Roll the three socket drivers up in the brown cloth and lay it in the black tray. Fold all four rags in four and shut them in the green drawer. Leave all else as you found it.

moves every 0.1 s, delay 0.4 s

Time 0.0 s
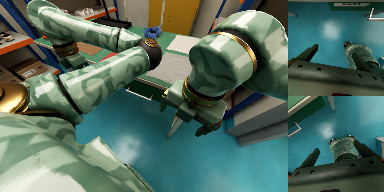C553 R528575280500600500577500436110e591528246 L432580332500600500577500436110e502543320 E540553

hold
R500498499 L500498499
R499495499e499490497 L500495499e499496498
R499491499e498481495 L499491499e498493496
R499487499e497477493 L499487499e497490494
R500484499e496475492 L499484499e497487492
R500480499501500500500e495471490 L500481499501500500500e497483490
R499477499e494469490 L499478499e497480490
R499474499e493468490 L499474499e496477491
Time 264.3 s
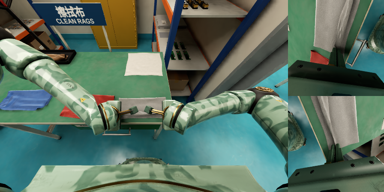C556 R525615299500590544500456590005e594571291 L469615298499590544500544410010e414530302 E500556

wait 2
R500499499497500500500 L500498499497501500500
R500497497494500500500 L500496497493501500500
R500496491490500500500 L500496492490501500500
R501496486487500500500 L500496488488500500503
R501496486486500500500 L500495487487500500500
R500494489487500500507 L499494489486500500505
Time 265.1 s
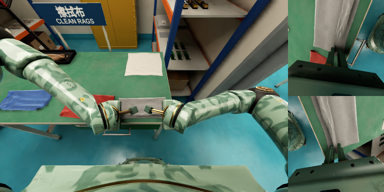C556 R525615299500591542500458591012e594571291 L469614298499590543500543410012e413529301 E500556

R500489494487500500500 L499489494487500500500
R500486498488500500500 L500486497488500500500
R500487500491500500500 L501487500491500500500
R500490500494500500500 L501491501494500500500
R500495500 L500495501
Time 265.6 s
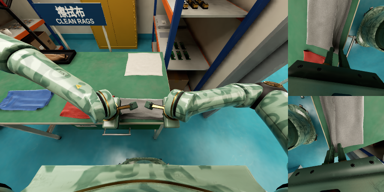C556 R525613293500598521500479598019e595566293 L469612293500598521499521402018e408525299 E500556

L499498500499500500503
hold
hold
L500500499
hold
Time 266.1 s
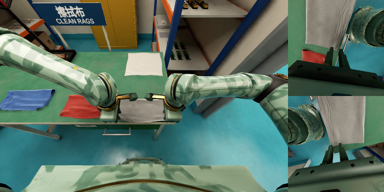C556 R525607293500600507500493600019e596560295 L469607293500600507499507400018e405520296 E500556

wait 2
R500497510500500500503 L501497510
R501495521499500500505 L501495522500500500503
R501493532e500499501 L501494534
R501492540499500500503e498500502 L501493541499499500503
R501493543e495499503 L501494545
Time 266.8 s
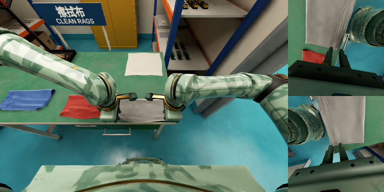C556 R525607293500600507500493600019e596560295 L469607292500600507499507400021e405520296 E500556

R502495544499500500503e493499504 L501495546499500500503
R502496544e490500505 L501497545
R501497545500501500500e487501505 L501498545
R501499545 L502499545500500500500
R501501545500500500500 L501501545
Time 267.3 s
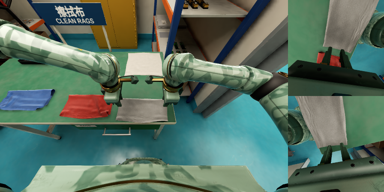C556 R526604311500600505500495600027e595559296 L470603311500600505500505400027e405520296 E500556

R501504546 L501504545
R501506546500500500503 L501505545500499500503
R501507545 L501506544
R501508545 L501507543
R501510545501500500500 L501510543501500501500
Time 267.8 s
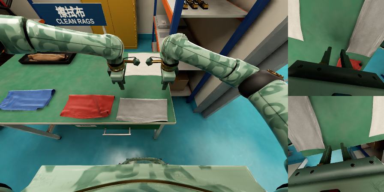C556 R527603336500600502501498600030e588559299 L470603336500600502500502400030e411525300 E500556

R500511543 L502511541
R500510533501500500500 L501509533
R500506522 L501506522501500500500
R500502512 L501503510
hold
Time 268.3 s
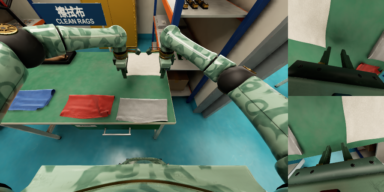C556 R528608361500600500501500600033e571559303 L470607360500600501500501400033e426535305 E500556

hold
L500499500
hold
R500500499 L500500500
R500503500 L500503500
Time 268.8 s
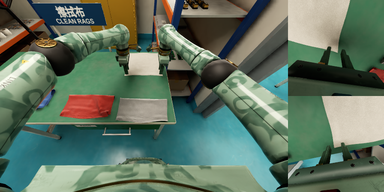C556 R528611371500600500500500600033e557555305 L470610370500600501500501400033e438542306 E500556

R500506501 L500507500
R499510501 L499510501
R500512501 L499512501499500500500
R500510501 L499511501
R500507501500499499500 L500508501
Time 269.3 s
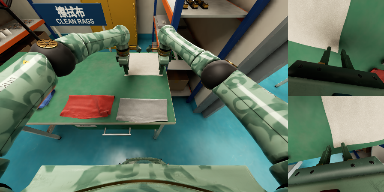C556 R528612371500600501501499600033e557556305 L470611371500600501500501400033e439543306 E500556

hold
R499500500500500500500
hold
hold
hold
